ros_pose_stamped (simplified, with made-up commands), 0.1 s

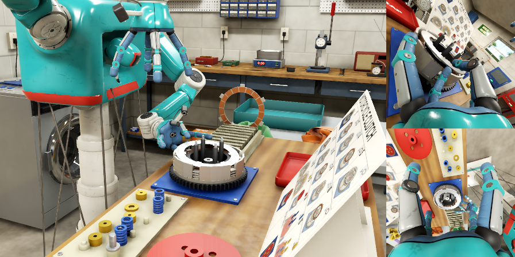R 382 -405 1150, -1 0 -100, -50 87 1, 126, tips 0 -73 123, 72 0 123, 0 72 123, -72 0 123. L 380 -161 931, 77 -63 3, -2 3 100, 6, tips 0 13 122, 76 0 121, 0 -7 120, -75 0 122. Base. Camera 657 -1074 1242, -26 92 -28, 96 28 2
right_pose: {position: {x: 0.3817, y: -0.4050, z: 1.1502}, orientation: {x: 0.257, y: -0.966, z: -0.001, w: 0.005}}
right_gripper: {position: 0.1261}
right_thumb: {thumb_x: 0.0000, thumb_y: -0.0726, thumb_z: 0.1232}
right_index: {index_x: 0.0724, index_y: 0.0000, index_z: 0.1233}
right_middle: {middle_x: 0.0000, middle_y: 0.0724, middle_z: 0.1233}
right_ring: {ring_x: -0.0724, ring_y: 0.0000, ring_z: 0.1233}
left_pose: {position: {x: 0.3804, y: -0.1609, z: 0.9310}, orientation: {x: 0.628, y: 0.301, z: 0.304, w: 0.650}}
left_gripper: {position: 0.0060}
left_thumb: {thumb_x: 0.0000, thumb_y: 0.0127, thumb_z: 0.1223}
left_index: {index_x: 0.0761, index_y: 0.0000, index_z: 0.1208}
left_middle: {middle_x: 0.0000, middle_y: -0.0067, middle_z: 0.1199}
left_ring: {ring_x: -0.0755, ring_y: 0.0000, ring_z: 0.1216}
base: {forward: 0.0000, left: 0.0000, turn_left: 0.000}

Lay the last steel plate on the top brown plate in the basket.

right_pose: {position: {x: 0.3819, y: -0.4051, z: 1.1502}, orientation: {x: 0.257, y: -0.966, z: -0.001, w: 0.005}}
left_pose: {position: {x: 0.3710, y: -0.1539, z: 0.9468}, orientation: {x: 0.651, y: 0.275, z: 0.282, w: 0.649}}
left_gripper: {position: 0.0106}
left_thumb: {thumb_x: 0.0000, thumb_y: 0.0114, thumb_z: 0.1224}
left_index: {index_x: 0.0766, index_y: 0.0000, index_z: 0.1204}
left_middle: {middle_x: 0.0000, middle_y: -0.0121, middle_z: 0.1220}
left_ring: {ring_x: -0.0760, ring_y: 0.0000, ring_z: 0.1212}
